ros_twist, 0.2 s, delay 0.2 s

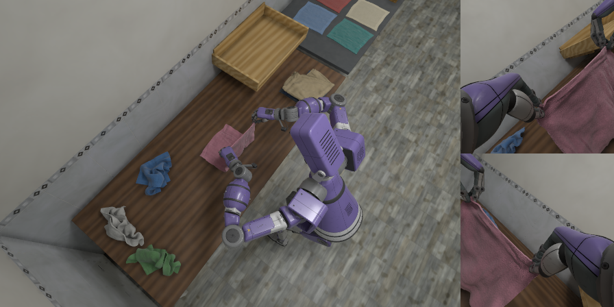R 527 -133 237, 41 16 -90, 83 35 44, 0, tips 17 38 125, 21 51 126, 8 50 127, -13 47 122. L 527 129 237, 41 -16 -90, -84 33 -44, 0, tips 17 -41 125, 22 -53 126, 4 -48 126, -12 -47 122. Base. Camera 160 604 1583, 24 -33 -91, -79 -62 2

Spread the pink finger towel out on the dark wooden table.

right_twist: {linear: {x: -0.086, y: 0.001, z: -0.087}, angular: {x: -0.11, y: 0.21, z: -0.01}}
right_gripper: {position: 0.000}
right_thumb: {thumb_x: 0.000, thumb_y: 0.000, thumb_z: 0.000}
right_index: {index_x: 0.000, index_y: 0.000, index_z: 0.000}
right_middle: {middle_x: 0.000, middle_y: 0.000, middle_z: 0.000}
right_ring: {ring_x: 0.000, ring_y: 0.000, ring_z: 0.000}
left_twist: {linear: {x: -0.087, y: -0.003, z: -0.085}, angular: {x: 0.12, y: 0.18, z: -0.04}}
left_gripper: {position: 0.000}
left_thumb: {thumb_x: 0.000, thumb_y: 0.000, thumb_z: 0.000}
left_index: {index_x: 0.000, index_y: 0.000, index_z: 0.000}
left_middle: {middle_x: 0.000, middle_y: 0.000, middle_z: 0.000}
left_ring: {ring_x: 0.000, ring_y: 0.000, ring_z: 0.000}
cmd_vel: {linear: {x: 0.000, y: 0.000}, angular: {z: 0.00}}
